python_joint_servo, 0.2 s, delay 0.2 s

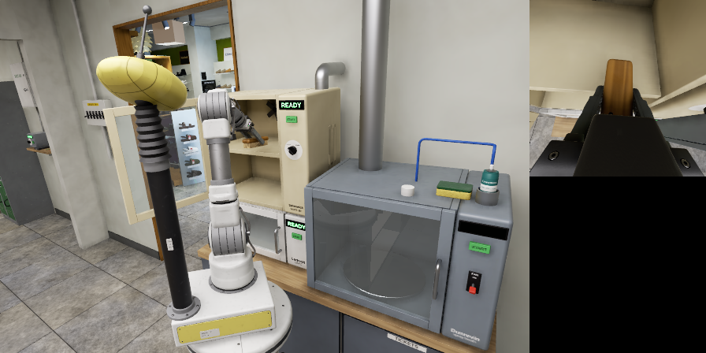R joints 5 6 -2 94 -37 49 56, 545 -175 134, 47 -52 -71, -72 -69 2, 43. Torso joints 425. Camera -801 -1 421, 94 -14 -32, -17 -98 -7
arm.servo_j([0.087, 0.106, -0.035, 1.644, -0.643, 0.862, 0.971])
arm.gripper.move(0.043)
torso.move(0.425)

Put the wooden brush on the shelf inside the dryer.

arm.servo_j([0.088, 0.366, -0.043, 1.338, -0.660, 0.840, 0.968])
arm.gripper.move(0.030)
